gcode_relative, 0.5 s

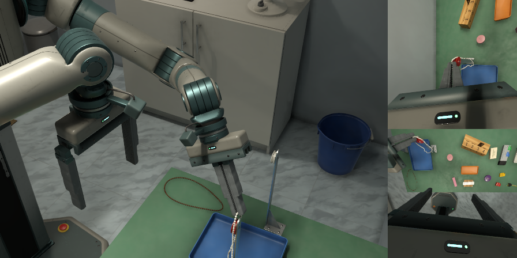R 634 -82 474, 0 0 -100, 0 -100 0, 128. L 807 119 314, 54 -21 -82, -83 -29 -47, 3. Camera 1110 -456 1083, -45 62 -64, 81 59 0

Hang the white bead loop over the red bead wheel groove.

T1 G91 G1 X-0.1 Y0.4 Z0.1
T2 G91 G1 X-2.4 Y19.0 Z-29.2 A-8.3 B-1.1 C0.1 S0.0
